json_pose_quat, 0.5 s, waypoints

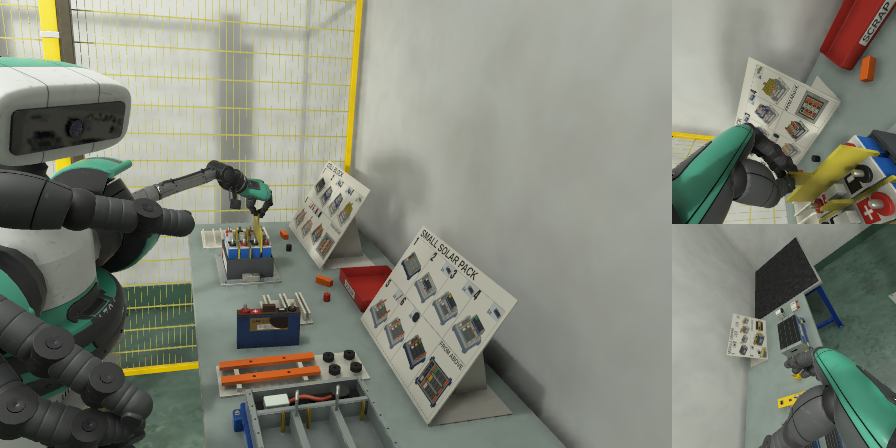R 333 -406 569, 90 24 -35, 8 -91 -41, 96, tips 15 -12 123, 21 106 124, 4 106 125, -13 107 122, -28 104 102. L 182 883 191, -9 56 -83, -92 -36 -15, 0, tips 14 -39 124, 24 -51 126, 6 -54 125, -10 -42 56, -22 -42 51. Base. Camera 425 -644 700, 0 95 -33, 100 3 7
{"right": {"position": [0.333, -0.406, 0.569], "rotation": [0.199, -0.819, 0.083, -0.532], "gripper": 0.096, "thumb": [0.015, -0.012, 0.123], "index": [0.021, 0.106, 0.124], "middle": [0.004, 0.106, 0.125], "ring": [-0.013, 0.107, 0.122], "little": [-0.028, 0.104, 0.102]}, "left": {"position": [0.182, 0.883, 0.191], "rotation": [0.219, -0.800, 0.523, 0.196], "gripper": 0.000, "thumb": [0.014, -0.039, 0.124], "index": [0.024, -0.051, 0.126], "middle": [0.006, -0.054, 0.125], "ring": [-0.010, -0.042, 0.056], "little": [-0.022, -0.042, 0.051]}, "base": [0.000, 0.000, 0.000]}

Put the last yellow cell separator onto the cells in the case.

{"right": {"position": [0.333, -0.405, 0.569]}, "left": {"position": [0.182, 0.886, 0.156], "rotation": [0.213, -0.804, 0.523, 0.184], "thumb": [0.017, -0.057, 0.117], "index": [0.021, -0.041, 0.122], "middle": [0.006, -0.046, 0.121]}}
